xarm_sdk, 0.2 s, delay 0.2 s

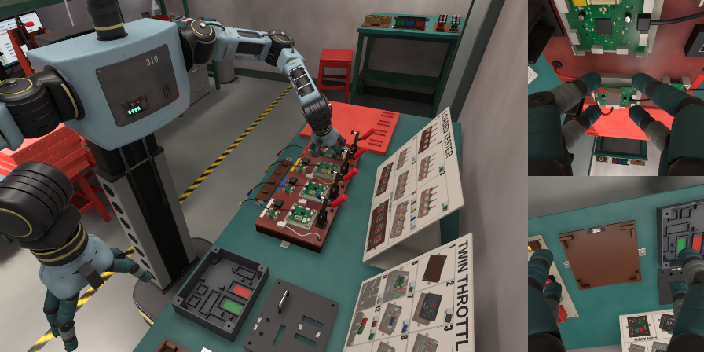R 418 -359 258, 0 0 -100, 0 100 0, 112, tips 19 -66 131, 19 66 131, -19 66 131, -19 -66 131. L 433 422 88, 3 48 -87, -99 -11 -9, 27, tips 19 22 131, 19 -21 131, -19 -23 131, -19 21 131. Base. Camera 787 -400 707, -48 60 -64, 81 59 -5
right.set_servo_cartesian([417.6, -359.2, 257.8, 179.9, -0.1, 180.0])
right.set_gripper_position(850)
right.move_thumb(18.6, -65.8, 131.2)
right.move_index(18.6, 65.7, 131.2)
right.move_middle(-18.6, 65.7, 131.2)
right.move_ring(-18.6, -65.7, 131.2)
left.set_servo_cartesian([432.5, 421.6, 88.0, -174.1, 28.5, -80.8])
left.set_gripper_position(207)
left.move_thumb(18.6, 21.9, 131.0)
left.move_index(18.6, -21.4, 131.2)
left.move_middle(-18.6, -23.0, 131.4)
left.move_ring(-18.6, 21.1, 131.1)
base.move(0.0, 0.0, 0.0)

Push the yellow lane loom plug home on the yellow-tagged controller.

left.set_servo_cartesian([412.6, 400.2, 105.3, -179.5, 21.0, -93.8])
left.set_gripper_position(210)
left.move_thumb(18.6, 22.0, 130.9)
left.move_index(18.6, -21.9, 131.0)
left.move_middle(-18.6, -22.1, 131.0)
left.move_ring(-18.6, 21.2, 131.2)
